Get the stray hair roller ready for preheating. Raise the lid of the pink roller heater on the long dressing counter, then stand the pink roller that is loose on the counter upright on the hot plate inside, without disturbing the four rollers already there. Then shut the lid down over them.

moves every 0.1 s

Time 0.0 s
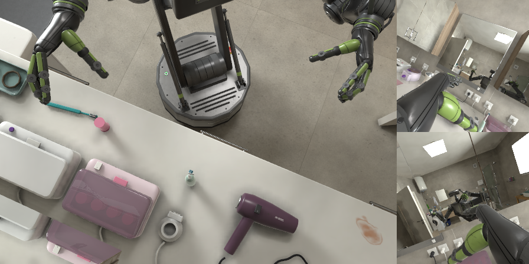C578 R442653301543538418425464444096t515488623i521606624m504606625r487607622l472604602e380681384 L575682322416524451461536585096t515512623i521394624m504394625r487393622l472396602e614744407

R501499501 L501499501
Rm500498500
Ri498500500m500481499r500489501l500498501
Ri496500500m500456485r500458494l502476507
Ri495500500m502445462r502437467l506446496
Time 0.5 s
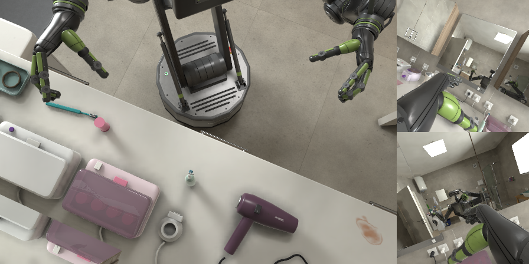C578 R442653302543538418425464444086t515488623i518605624m504572617r487577620l473589608e380681384 L575682322416525451461536585096t515512623i521394624m504394625r487393622l472396602e614744407

Rm502459456r503449447l507439468
Ri498500500m502483469r502477457l505461455
Rm501496487l501489465
Rm500499494r500500496l500500486
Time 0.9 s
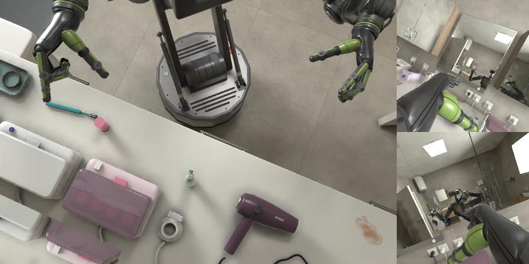C578 R442653302543538418425464444072t515488623i516605624m506544578r490539571l478538564e380681384 L575682323416525451461536585096t515512623i521394624m504394625r487393622l472396602e614744407

Rt500501500i500499500m500500496r500501495l500501493
R508492492496498499500t500512501i500489501m500500497l501501496
R519481479489496498500t500514501i500488501
R527475468485495497500t500512501i500489501
